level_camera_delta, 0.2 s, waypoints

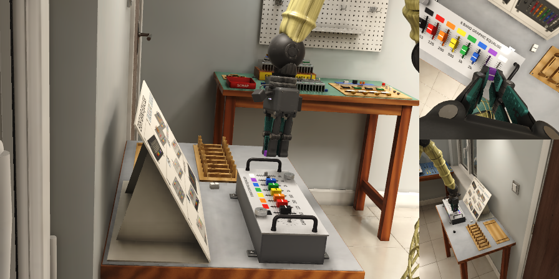R 185 388 1313, -2 99 -14, -33 13 93, 13. Camera 517, 2 28 96, 100 -7 0

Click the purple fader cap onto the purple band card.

R502512482496525501487
